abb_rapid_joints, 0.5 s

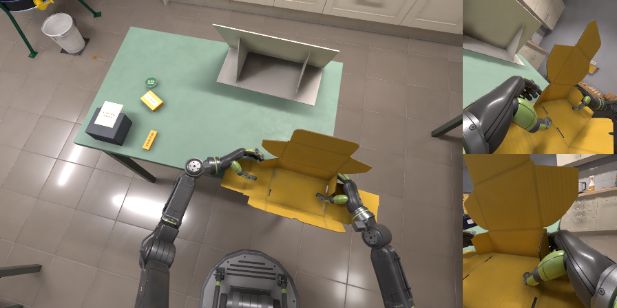R joints 0 38 -11 101 74 -23 15, 514 -216 19, 36 74 -57, 93 -21 31, 71, tips 26 5 122, 21 91 125, 4 91 125, -12 92 122, -27 92 108. L joints 35 18 -29 63 110 -58 -14, 544 22 51, -33 -89 -32, -91 39 -16, 56, tips 15 -12 124, 21 -83 125, 4 -83 125, -13 -83 122, -28 -84 109. Torso joints 383. Base. Camera 289 55 909, 33 7 -94, 9 -99 -4
T_ROB_R: MoveAbsJ [0.5,38.0,-10.5,100.9,73.7,-22.7,14.5], vmax, fine, tool0;
T_ROB_R: g_MoveTo 70.9;
T_ROB_R: Set_thumb [25.9,5.0,122.5];
T_ROB_R: Set_index [21.3,90.6,125.1];
T_ROB_R: Set_middle [3.8,91.2,125.0];
T_ROB_R: Set_ring [-12.4,91.8,121.7];
T_ROB_R: Set_little [-27.4,91.6,108.4];
T_ROB_L: MoveAbsJ [35.4,18.0,-28.9,62.7,109.9,-58.1,-14.2], vmax, fine, tool0;
T_ROB_L: g_MoveTo 56.1;
T_ROB_L: Set_thumb [15.1,-11.6,124.3];
T_ROB_L: Set_index [21.1,-82.9,125.2];
T_ROB_L: Set_middle [3.8,-82.6,125.4];
T_ROB_L: Set_ring [-12.5,-83.1,122.0];
T_ROB_L: Set_little [-27.6,-84.4,108.9];
Set_torso [383.4];
Set_base [0.0,0.0,0.0];

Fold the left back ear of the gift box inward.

T_ROB_R: MoveAbsJ [0.1,37.7,-11.5,100.2,74.1,-21.9,12.2], vmax, fine, tool0;
T_ROB_R: g_MoveTo 83.8;
T_ROB_R: Set_thumb [11.1,-7.6,119.7];
T_ROB_R: Set_index [21.3,90.4,126.1];
T_ROB_R: Set_middle [3.9,90.6,125.0];
T_ROB_R: Set_ring [-12.4,92.0,121.7];
T_ROB_R: Set_little [-27.1,93.0,107.6];
T_ROB_L: MoveAbsJ [27.9,19.7,-30.7,77.1,105.3,-48.9,-6.1], vmax, fine, tool0;
T_ROB_L: g_MoveTo 56.2;
T_ROB_L: Set_thumb [15.3,-11.3,124.4];
T_ROB_L: Set_index [21.2,-82.5,125.3];
T_ROB_L: Set_middle [3.8,-82.1,125.9];
T_ROB_L: Set_ring [-12.6,-83.0,122.0];
Set_base [0.0,0.1,0.0];
